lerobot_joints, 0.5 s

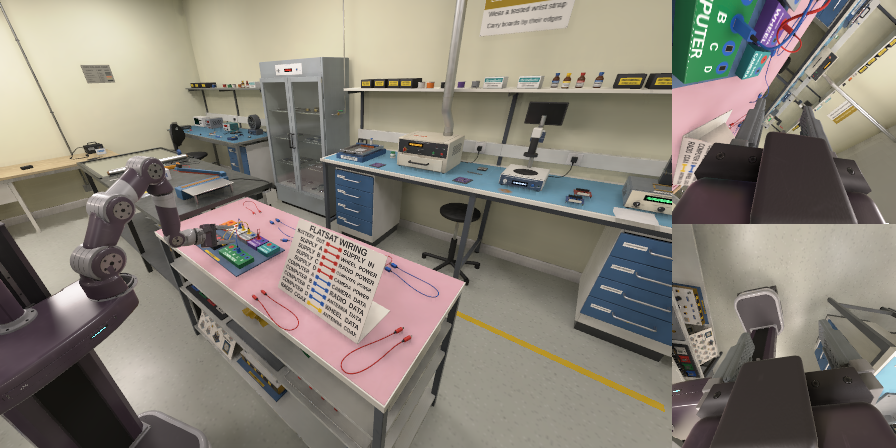R joints 19 -7 20 123 0 44 -19, 309 -273 217, 0 0 -100, 0 -100 0, 94. L joints 90 35 15 134 -26 -74 114, 156 629 164, 42 84 -33, -26 46 85, 51. Torso joints 741. Base. Camera 978 -208 773, -32 82 -47, 94 34 -3
{"right_j1.pos": 18.8, "right_j2.pos": -7.3, "right_j3.pos": 20.0, "right_j4.pos": 122.9, "right_j5.pos": -0.1, "right_j6.pos": 44.4, "right_j7.pos": -18.7, "right_grip.pos": 100, "left_j1.pos": 89.6, "left_j2.pos": 34.5, "left_j3.pos": 15.5, "left_j4.pos": 133.8, "left_j5.pos": -25.5, "left_j6.pos": -74.0, "left_j7.pos": 114.3, "left_grip.pos": 55, "t1.pos": 741.4, "forward.pos": 0.0, "left.pos": 0.0, "turn_left.pos": 0.0}

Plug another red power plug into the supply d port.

{"right_j1.pos": 18.8, "right_j2.pos": -7.2, "right_j3.pos": 19.9, "right_j4.pos": 122.8, "right_j5.pos": 0.0, "right_j6.pos": 44.5, "right_j7.pos": -18.8, "right_grip.pos": 100, "left_j1.pos": 59.4, "left_j2.pos": 34.6, "left_j3.pos": 17.8, "left_j4.pos": 133.9, "left_j5.pos": 16.6, "left_j6.pos": -78.3, "left_j7.pos": 121.5, "left_grip.pos": 55, "t1.pos": 741.4, "forward.pos": 0.0, "left.pos": 0.0, "turn_left.pos": 0.0}
